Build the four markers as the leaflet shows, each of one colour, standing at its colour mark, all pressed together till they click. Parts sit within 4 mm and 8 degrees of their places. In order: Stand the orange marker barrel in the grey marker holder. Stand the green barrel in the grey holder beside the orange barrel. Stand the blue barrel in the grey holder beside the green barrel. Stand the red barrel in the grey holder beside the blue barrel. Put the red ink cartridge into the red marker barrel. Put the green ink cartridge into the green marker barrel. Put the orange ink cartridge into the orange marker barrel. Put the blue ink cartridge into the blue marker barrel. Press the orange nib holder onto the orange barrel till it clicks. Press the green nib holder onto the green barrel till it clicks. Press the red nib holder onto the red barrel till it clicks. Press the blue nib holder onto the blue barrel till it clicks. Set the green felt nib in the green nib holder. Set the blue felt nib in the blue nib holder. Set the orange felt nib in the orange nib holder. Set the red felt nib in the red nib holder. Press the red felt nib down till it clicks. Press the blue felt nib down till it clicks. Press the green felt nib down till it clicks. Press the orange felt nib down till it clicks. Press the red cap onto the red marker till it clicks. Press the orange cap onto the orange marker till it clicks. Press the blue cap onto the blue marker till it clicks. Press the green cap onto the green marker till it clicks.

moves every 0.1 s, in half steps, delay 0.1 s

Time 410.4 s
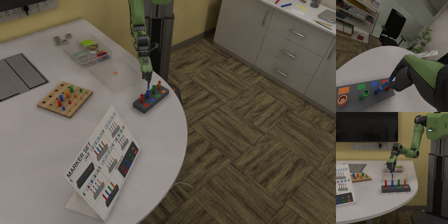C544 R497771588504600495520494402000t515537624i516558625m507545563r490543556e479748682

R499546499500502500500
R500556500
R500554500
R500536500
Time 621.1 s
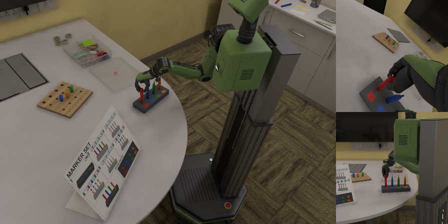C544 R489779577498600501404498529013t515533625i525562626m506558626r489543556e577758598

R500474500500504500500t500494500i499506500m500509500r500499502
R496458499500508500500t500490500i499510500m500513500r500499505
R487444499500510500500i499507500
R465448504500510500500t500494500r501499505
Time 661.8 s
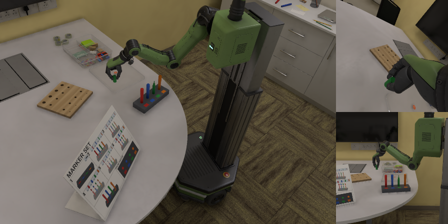C544 R453766587500600500400500504011t515532625i525557626m507559625r490543556e530753618

B432499517
B434499516
B437499516
B442499514
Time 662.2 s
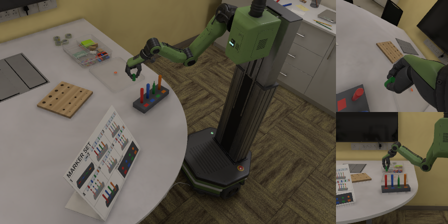C544 R479766592500600500400500499011t515532625i525557626m507559625r490543556e555753627

B447499513
B455500510
B463500508
B472500508
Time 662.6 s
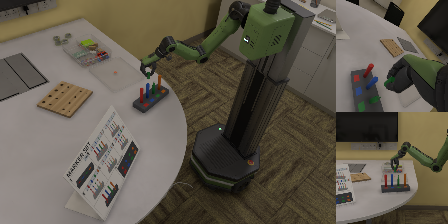C544 R499766597500600500400500495011t515532625i525557626m507559625r490543556e574753635

B481500506
B491500502
Rt502515495m499493497
hold
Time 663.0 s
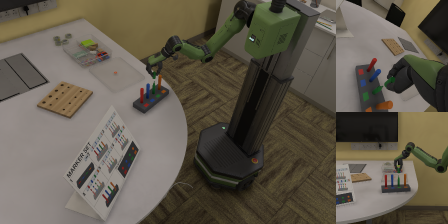C544 R505766599500600500400500494011t515532625i525557626m507559625r490543556e582753639

hold
hold
hold
hold
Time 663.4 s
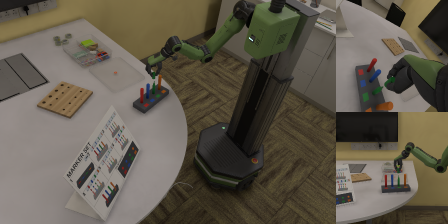C544 R504766598500600500400500494011t515532624i525557626m506559625r490543556e581753638

hold
hold
hold
hold
R505508497499500501500t503522492i497488495m500490495
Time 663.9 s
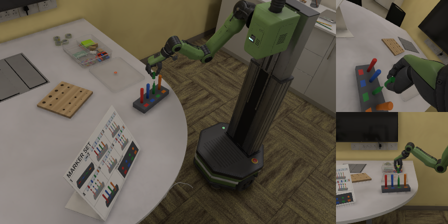C544 R504766598500600500400500494011t515532624i525557626m506559625r490543556e581753638

R510518495497498503500t503526490i496485494m499488494
R508526497496498504500t503527490m499487494
R503530500495500503500
R500528500
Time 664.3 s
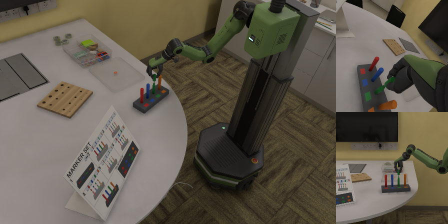C544 R506770598498600498400498493010t516533624i524557626m505559625r490543556e585755640

R500526500
R500520500500498500500
R501518501
R501518501500498500500
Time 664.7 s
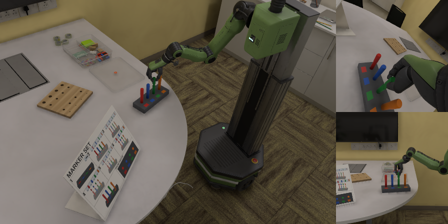C544 R506776598498600497400497492010t516533624i524557626m505559625r490543556e587756641

R501522501
R501520501
R503518500500498500500
R504516501
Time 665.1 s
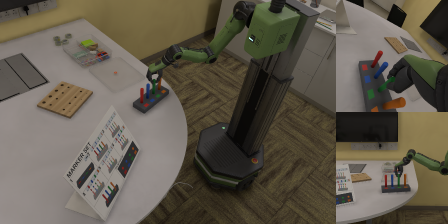C544 R506779598497600497400497491010t516533624i524557626m505559625r490543556e589756642

R503516503
R499508501
R496500502
R497498500t502526490
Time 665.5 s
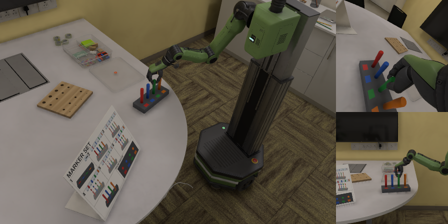C544 R506780598497600497400497491010t516533624i524557626m505559625r490543556e589757642

hold
R501500501
hold
hold
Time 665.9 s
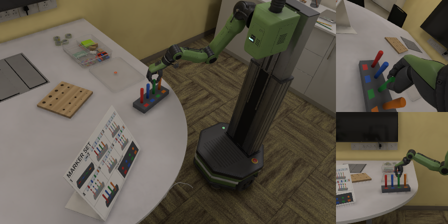C544 R506779598498600497400497491010t515533624i524557626m505559625r490543556e589756642

Rt501516495i498491497m500492497
R500498500t500503499i500498499m500499499
R500496500t500499500i500501500m500501500
R499494499t500498500i500502500m500503500
R499482499500502500500t500497500i499503500m500503500
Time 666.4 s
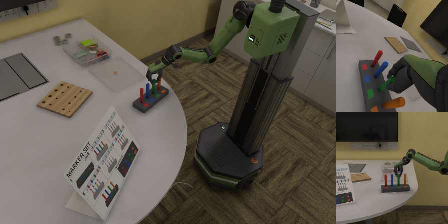C544 R506779598498600497400497491013t515531625i524558626m505561625r490543556e589756642

R500468500500504500500t500495500i500508500m500506500r500499502
R500448506500506500500t500487500i500516499m500514500r500499505
R500434516501510499500t500485500i500518499m501516500r500497506
R498430538503522497500m501511500r500498506
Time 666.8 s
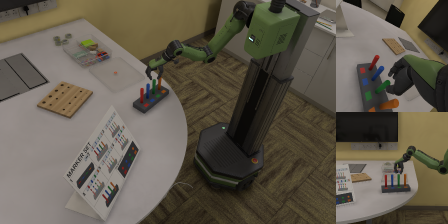C544 R506770599497600497400497495034t515522625i524570626m505572625r490542559e586755641

R498432560503532497500r500499505
R500442567503534497500
R500454564503532497500r500500502
R497464551503528497500
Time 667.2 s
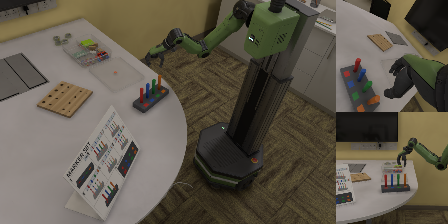C544 R506757611499600499401499517050t515514625i524579625m506579625r490540565e578750646

R498472538501524499500
R499486523
Rt500501500
hold
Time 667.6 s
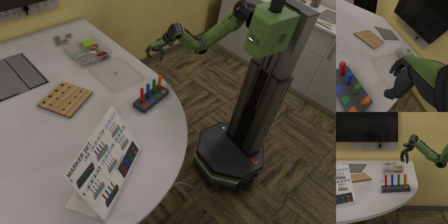C544 R505752618500600500405500531051t515514625i524579625m506579625r490540566e574747651

R501500501
hold
hold
hold
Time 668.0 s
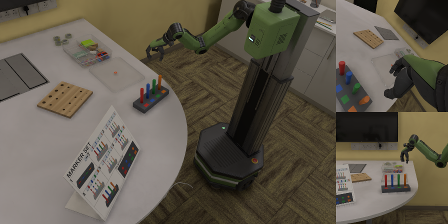C544 R505752618500600500405500530050t515514625i524579625m506579625r490540566e574747651

hold
hold
hold
hold
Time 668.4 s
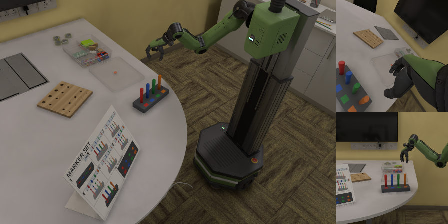C544 R505752618500600500405500530050t515514625i524579625m506579625r490540566e574747651

done
